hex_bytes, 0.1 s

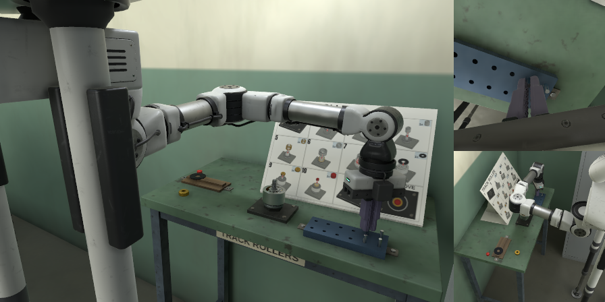R 310 345 594, 1 100 0, 100 -1 5, 6. Base. Camera 387, 0 29 96, 100 0 0

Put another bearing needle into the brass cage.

800800800800800800FFF800800800
